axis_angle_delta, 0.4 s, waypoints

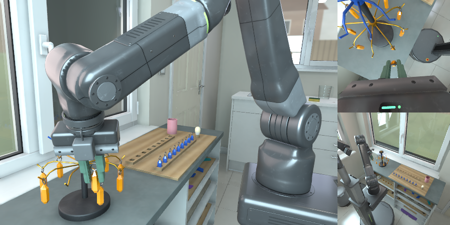R 447 347 156, 11 -30 -95, -88 -46 4, 16. Base. Camera 153 710 381, 34 -92 -19, -93 -36 3

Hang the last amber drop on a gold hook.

position: 6.1 2.8 -2.9; rotation: -0.32 -0.44 -0.84 7.5; gripper: 0.0
base: 0.0 0.0 0.0
